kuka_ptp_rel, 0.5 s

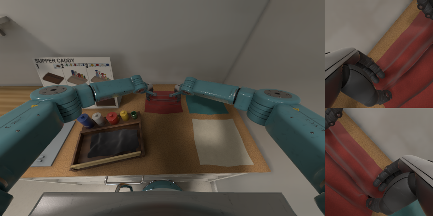R joints 78 20 -93 68 42 -51 62, 635 -98 834, 2 1 -100, 99 11 2, 27, tips 15 26 124, 21 68 125, 5 68 125. L joints 80 17 -96 63 47 -46 56, 645 85 834, 2 0 -100, -98 18 -2, 27, tips 15 -26 125, 21 -68 126, 4 -68 125. Torso joints 309. Base. Head 0 52. Camera 143 0 1358, 62 0 -79, 0 -100 0

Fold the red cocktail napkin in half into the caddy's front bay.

R: PTP_REL {A1 0.10, A2 1.31, A3 0.04, A4 3.29, A5 -2.42, A6 -0.72, A7 1.94}
R: GRIP(79.6)
R: SET_thumb({thumb_x -0.1, thumb_y -24.9, thumb_z 0.1})
R: SET_index({index_x 0.0, index_y 24.8, index_z 0.2})
R: SET_middle({middle_x -0.1, middle_y 25.1, middle_z 0.1})
L: PTP_REL {A1 -0.06, A2 2.16, A3 0.27, A4 5.18, A5 -4.44, A6 -1.78, A7 5.21}
L: GRIP(79.0)
L: SET_thumb({thumb_x -0.2, thumb_y 24.9, thumb_z 0.1})
L: SET_index({index_x 0.0, index_y -25.5, index_z 0.1})
L: SET_middle({middle_x -0.1, middle_y -25.4, middle_z 0.1})
